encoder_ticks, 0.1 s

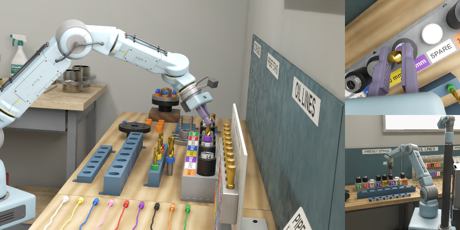R joints 53 36 19 77 -67 56 -124, 509 -507 202, 9 -64 -76, -99 -15 0, 15. Torso joints 471. Base. Camera -975 -1392 563, 81 56 -20, 57 -82 6
2649,2454,2262,2927,1285,2680,636,15,471,0,0,2048

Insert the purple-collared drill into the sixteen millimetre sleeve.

2648,2455,2260,2932,1283,2675,643,0,471,0,0,2048
